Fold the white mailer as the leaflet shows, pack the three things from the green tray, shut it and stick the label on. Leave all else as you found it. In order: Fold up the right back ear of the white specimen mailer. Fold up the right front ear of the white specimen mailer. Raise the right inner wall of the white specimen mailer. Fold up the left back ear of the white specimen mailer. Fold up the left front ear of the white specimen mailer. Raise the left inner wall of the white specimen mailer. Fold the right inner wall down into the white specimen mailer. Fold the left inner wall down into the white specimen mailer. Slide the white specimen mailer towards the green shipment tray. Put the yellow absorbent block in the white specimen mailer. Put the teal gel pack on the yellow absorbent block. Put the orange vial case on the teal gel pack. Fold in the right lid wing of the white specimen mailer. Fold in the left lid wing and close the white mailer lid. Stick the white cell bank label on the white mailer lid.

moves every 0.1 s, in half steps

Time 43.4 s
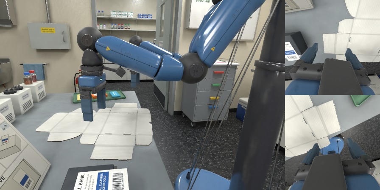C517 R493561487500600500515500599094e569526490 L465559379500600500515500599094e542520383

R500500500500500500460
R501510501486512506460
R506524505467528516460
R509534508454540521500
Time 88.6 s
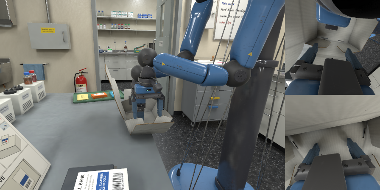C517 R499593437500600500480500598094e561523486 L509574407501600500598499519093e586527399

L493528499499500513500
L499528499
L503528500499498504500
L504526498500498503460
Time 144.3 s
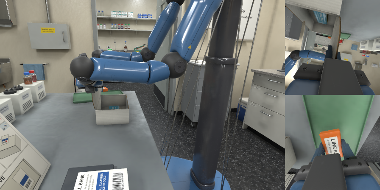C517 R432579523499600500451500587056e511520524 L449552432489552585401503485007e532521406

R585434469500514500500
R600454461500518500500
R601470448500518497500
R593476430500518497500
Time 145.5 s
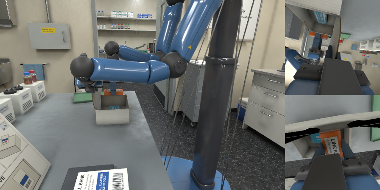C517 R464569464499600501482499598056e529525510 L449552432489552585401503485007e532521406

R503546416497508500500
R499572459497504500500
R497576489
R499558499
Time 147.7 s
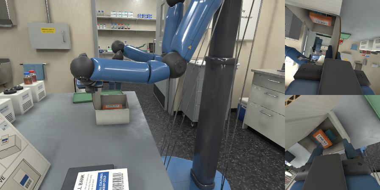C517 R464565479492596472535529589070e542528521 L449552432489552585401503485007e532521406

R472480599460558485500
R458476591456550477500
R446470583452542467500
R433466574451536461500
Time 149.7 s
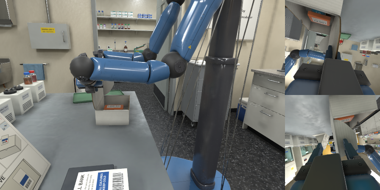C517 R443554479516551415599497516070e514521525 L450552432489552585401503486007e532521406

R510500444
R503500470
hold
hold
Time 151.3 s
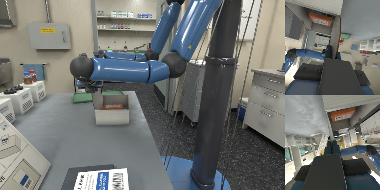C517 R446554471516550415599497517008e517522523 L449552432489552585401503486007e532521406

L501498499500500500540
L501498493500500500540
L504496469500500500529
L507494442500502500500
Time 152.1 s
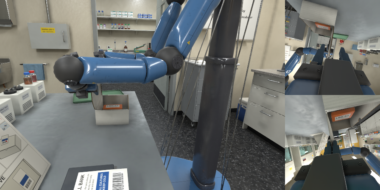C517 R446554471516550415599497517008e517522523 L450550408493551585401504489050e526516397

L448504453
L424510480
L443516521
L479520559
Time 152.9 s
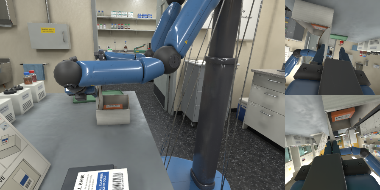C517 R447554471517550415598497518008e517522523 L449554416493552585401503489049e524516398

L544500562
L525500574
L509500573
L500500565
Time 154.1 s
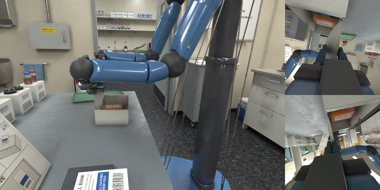C517 R446554471515550415599497516008e517523523 L452554435496552586400504494032e531521407

L490500499500504500461
L493500499500506500500
L496500499
hold
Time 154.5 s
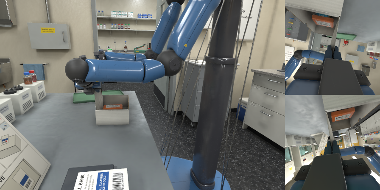C517 R446554471516550415599497517008e517523523 L450554434499552586400504497010e528519406

hold
hold
hold
hold
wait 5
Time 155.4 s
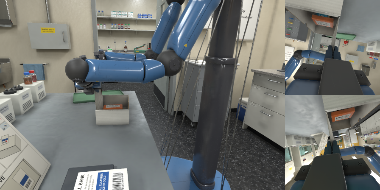C517 R446554471516550415599497517008e517523523 L450554434499552586400504496008e528519406

hold
R499498501500500500516
R500498503
R499498504 L501500499
R498494511500502500500
R496484540500504500500
R493472570500508500500 L504500496500500503500
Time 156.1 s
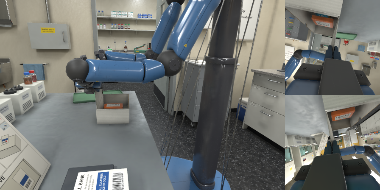C517 R447553474515551415599497516009e517523523 L450554437499551586400503497008e528519407

R497464592500512503500 L512502487497498516500
R508456599503514506500 L524504479496498529500
R535458556506512508500 L534508496496500543500
R558464520510512509500 L540512501495500553500
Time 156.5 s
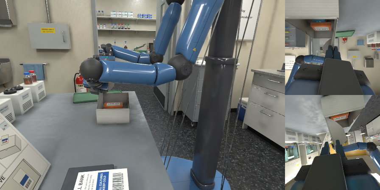C517 R451544490504555416600501506024e524525527 L456554435485552584403477496007e538524409

R568464505512512511500 L543518501494500560500
R566464498512512511500 L541524502493500561500
R560472476512510511500 L538530502493502558500
R554482446509508511500 L533532503494502554500
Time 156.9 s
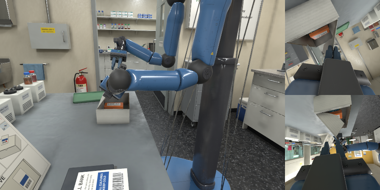C517 R466537487492562422599510498024e543528525 L465559436463543582423436499007e559528415

R543492417506506508500 L523530502495500547500
R535496396506506505500 L516526501496500537500
R533498389504504504500 L507516498497500521500
R533500389504504504500
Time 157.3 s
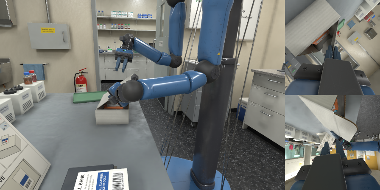C517 R474537464486565426599515494024e554528525 L468563436454537581439421501007e568528418

R532500391504506504500
R532500394503506506500
R527510411503504506500
R518518435503502503500
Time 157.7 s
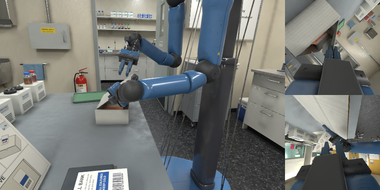C517 R481538443480567429598519491024e554528527 L468563436454537581439421501007e568528418

R508512464
hold
hold
hold
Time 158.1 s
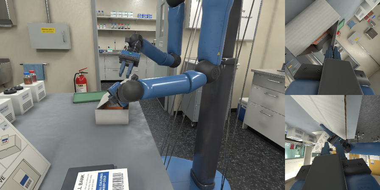C517 R481539441480567429598519491024e553528527 L468563436454537581439421501007e568528418

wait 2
R499502499
hold
R499500499
hold
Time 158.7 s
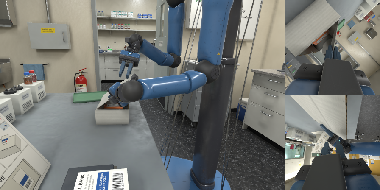C517 R481539440480567429598519491024e553528527 L468563436454537581439421501007e568528418

hold
R533522503494510503500
R561548504490518505500
R554568506486526506500
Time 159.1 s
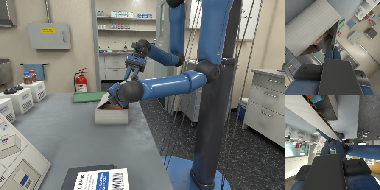C517 R488546441471563428596521480023e561527534 L468563436454536581439421501007e568528418

R533582506483530506500
R510582504483530506500
R492572500485528508500
R477558498490520505500
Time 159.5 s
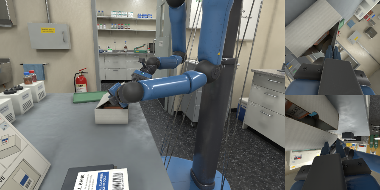C517 R489561441452551429587523457024e566524546 L468564436453536581440420501007e568528418

R476552500497510500500 L501496499501500499500
R483542501499506499500 L506502500500500508500
R497534500 L510510501500500521500
R506524500 L513514501498500526500
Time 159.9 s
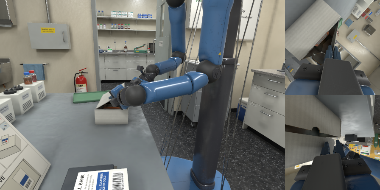C517 R487569441449550430586523454023e565525544 L468565436449532580448414501007e570528419

R506516500 L513516501497502527500
R506508500 L513520501499502528500
R507502498 L511522502498502526500
L510520501498502517500
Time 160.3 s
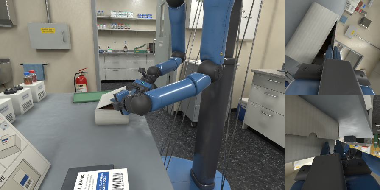C517 R489571441450551430586522454023e565524545 L470568436444523580466406503007e572528420

R499494501501498499500 L507512501499502510500
R503480511505490491500 L504508501
R511464521509482481500 L504506501
R508450529509478478500
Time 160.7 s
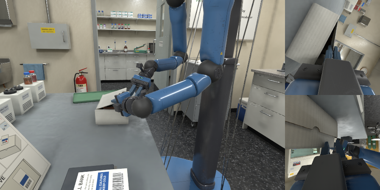C517 R490566445462559429592515463024e568524544 L470569436444522580469405504007e572528420

R486438542508482483500
R464446540508484480500
R452476524508480470500
R445500510511474461500
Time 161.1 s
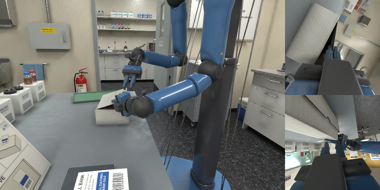C517 R483557451485568428598499478024e565527533 L471569436444522580469405504007e572528420

R445510504515472457500
R452514505515474460500
R465522506511480467500
R478522504509486476500
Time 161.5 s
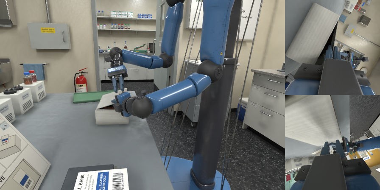C517 R473561452518574435596472495024e539528520 L471569436444522580469405504007e572528420

R492512500
R500502500501498499500
R501500501500500500500
hold
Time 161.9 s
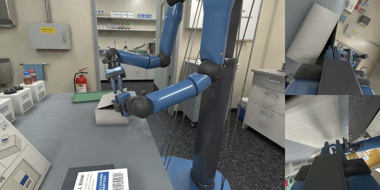C517 R473562453521574436595469496024e535527518 L471569436444522580469405504007e571528420

R501504501500502500500 L500502500497500500515
R504512504500504500500 L500504500487504499500
R507514507 L503506500477508498500
R503508506500502500500 L504508498466510496500
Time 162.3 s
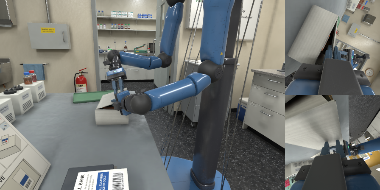C517 R474564453520574436595469494024e537527519 L471570436447530579469406515015e572528420

L511504491462512495500
L514486475466510496500
R500500500500500503500 L522474461476508497500
R503502500 L530466449
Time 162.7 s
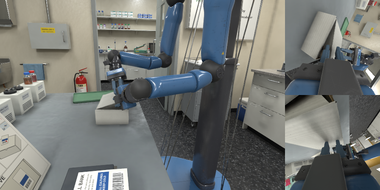C517 R474564454519574435595470494024e537527519 L475566430453548574468413537022e574528421

R506510500499500510500 L525468437500498500500
R508520500500500521500 L502482423510490501500
R508528500499500528500 L480492412516484501500
R508530500497500530500 L473494402517480499500
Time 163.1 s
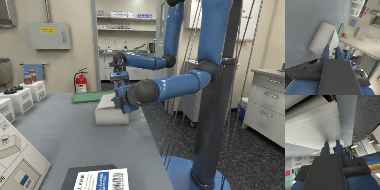C517 R475569454506575434599486494024e544528522 L475563412446543573466410527022e569528420

R506528500497500527500 L471492398517478499500
R503524500500500521500 L472494397518478501500
R501518501499500513500 L472494397518478501500
R501510501 L472494397516478501500
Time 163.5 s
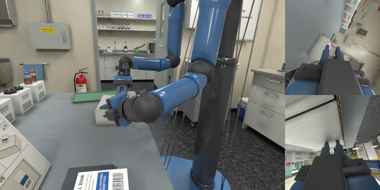C517 R476574454496574433600500494024e551528525 L469561388434532568463408508022e559528409

R499488504 L474494401514480499500
R492456512 L476494408514482499500
R475444534500498500500 L481494429511484499500
R452462567500496500500 L491498465506492500500
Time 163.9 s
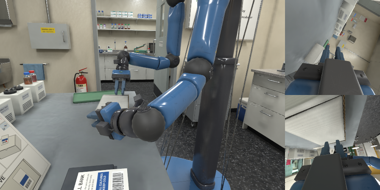C517 R472565459497575433600500495024e550528524 L464560370426526562462407494022e552525398

R435482592500496500500
R427490601500494500500
R427492601
R428492600501496499500
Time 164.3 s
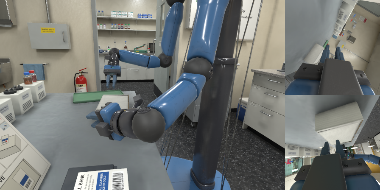C517 R456563481499574433600500499024e538528523 L464560371426526562463407494022e552525397

R428490600503494500500
R428490600501494501500
R428490600500496500500
R427490601501496499500
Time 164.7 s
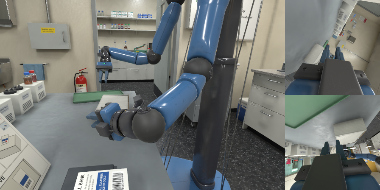C517 R440560504502574433600500503024e520524528 L464560370426526562463407494022e552525397

R427490601503494500500
R428490600501494501500
R430490598501496501500
R434490597501496501500
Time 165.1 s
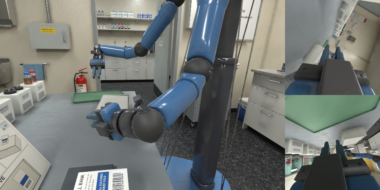C517 R424558526504574433600500507024e500513539 L464560371426526562463407494022e552525397

R448492575
R475496537501498499500
R496500507
R503500497501500501500
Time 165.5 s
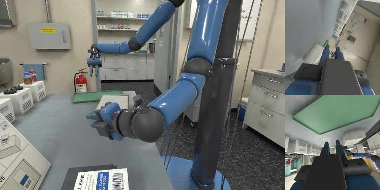C517 R419558533506574433600500508024e490503545 L464560371426526562463407494022e552525397

hold
hold
B500501500
B497506500
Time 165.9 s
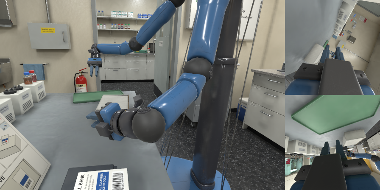C517 R419558533505575434600500508024e491504545 L464560370426526562463407494022e552525397

B493514500
B489522500
B486528500
B483534500
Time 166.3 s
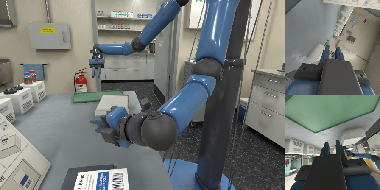C517 R426558524505574434600500508024e497504537 L471560361426526562462407495022e558525389

B481538500
B479541500
B478544500
B477545500
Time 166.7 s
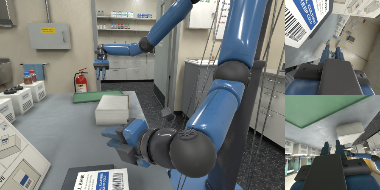C517 R439558506505575434600500508024e509504520 L483560344426526562462407495022e570525372

B478545500
B478543500
B480541500
B482537500
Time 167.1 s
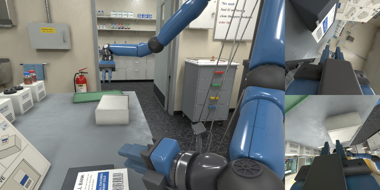C517 R452557488505575434600500508024e521504503 L496560326426526563463407494022e582525355

B484532500
B486526500
B490519500
B494512500
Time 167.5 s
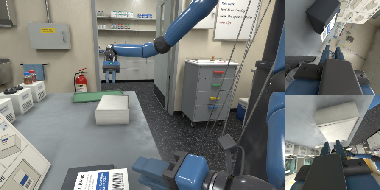C517 R459557479505575434600500508024e529504492 L503560316426526563463407494022e590525344

hold
hold
hold
hold
